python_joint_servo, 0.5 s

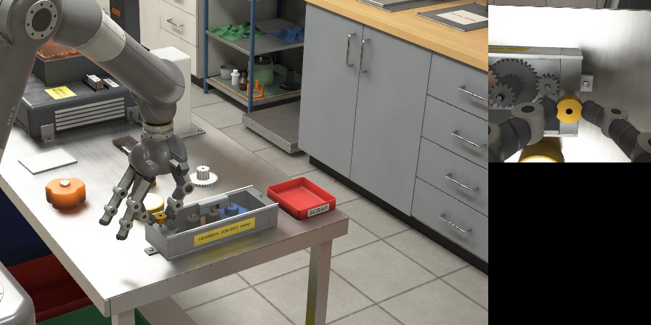R joints 16 17 32 116 -28 59 -168, 509 103 88, 0 0 -100, -100 8 0, 21, tips 0 -24 175, 30 98 176, 0 21 178, -30 107 171. Torso joints 742. Camera -233 -1142 919, 55 71 -44, 80 -60 2
arm.servo_j([0.273, 0.299, 0.566, 2.023, -0.481, 1.025, -2.931])
arm.gripper.move(0.021)
arm.move_thumb(0.000, -0.024, 0.175)
arm.move_index(0.030, 0.098, 0.176)
arm.move_middle(0.000, 0.021, 0.178)
arm.move_ring(-0.030, 0.107, 0.171)
torso.move(0.742)

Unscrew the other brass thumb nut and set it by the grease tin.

arm.servo_j([0.266, 0.284, 0.567, 2.009, -0.476, 1.055, -2.911])
arm.gripper.move(0.007)
arm.move_thumb(0.000, -0.016, 0.173)
arm.move_middle(0.000, 0.008, 0.174)
